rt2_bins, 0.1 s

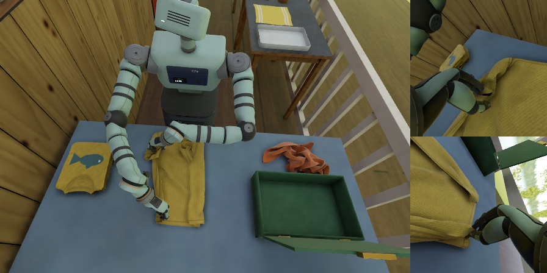R 716 -52 845, 27 -5 -96, 35 94 5, 0, tips 13 35 103, 18 47 105, 3 45 104. L 419 -115 831, -1 0 -100, -5 100 0, 24, tips 13 -21 104, 18 -57 105, 3 -57 105. Base. Camera 875 85 1697, -53 2 -85, -5 100 5

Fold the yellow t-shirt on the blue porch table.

0 128 128 128 128 128 128 255 128 128 128 128 128 128 128 128 128 128 128 126 128 128 128 180 128 128 128 128 128 128 128 128 128 128 128 128
